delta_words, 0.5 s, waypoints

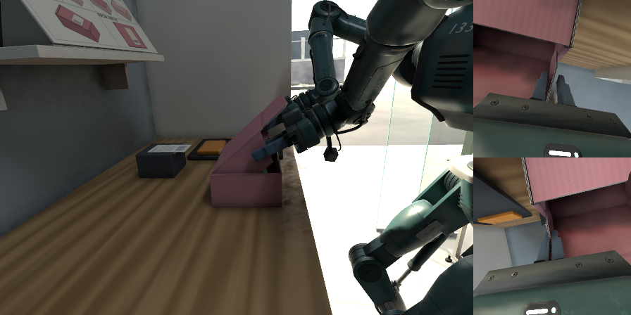R 58 174 766, -89 45 7, -7 1 -100, 2. L 37 176 550, -89 45 8, -9 -1 -100, 20. Base. Camera 303, -2 32 95, 100 5 0

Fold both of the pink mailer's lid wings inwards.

R close 2 L right 42 up 21 near 7 B500500500
